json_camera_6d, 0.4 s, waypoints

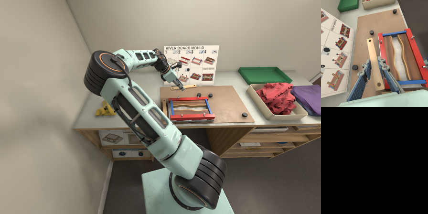R 140 -136 797, 61 41 68, 19 76 -62, 23. Base. Camera 669, 0 -64 -77
{"arm": {"position": [0.140, -0.136, 0.797], "rotation": [0.771, -0.507, -0.385, 0.189, 0.760, -0.622], "gripper": 0.023}, "base": [0.000, 0.000, 0.000]}

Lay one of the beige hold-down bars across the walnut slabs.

{"arm": {"position": [0.185, -0.112, 0.767], "rotation": [0.612, -0.769, -0.184, 0.615, 0.609, -0.501], "gripper": 0.012}, "base": [0.000, 0.000, 0.000]}
